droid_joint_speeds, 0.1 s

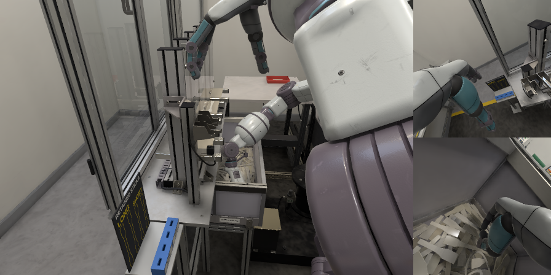R joints 85 39 -99 89 102 -52 -97, 555 -94 60, 11 4 -99, -66 75 -5, 0, tips 24 45 133, 27 69 135, 9 55 80. L joints 169 74 -87 133 98 -115 82, 438 335 852, 0 0 -100, -88 -47 0, 119, tips 21 14 152, 30 -130 154, 6 -130 154. Torso joints 426. Base. Camera 252 825 984, 39 -77 -50, -90 -43 -3

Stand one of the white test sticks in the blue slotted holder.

[0.04, 0.04, 0.02, 0.09, -0.02, -0.03, 0.06, 1.00, 0.000, 0.000, 0.000, 0.000, 0.000, 0.000, 0.000, 0.000, 0.000, 0.00, -0.01, 0.00, -0.01, 0.00, 0.00, 0.00, 0.00, 0.000, 0.000, 0.000, 0.000, 0.000, 0.000, 0.000, 0.000, 0.000, -0.002, 0.000, 0.000, 0.00]
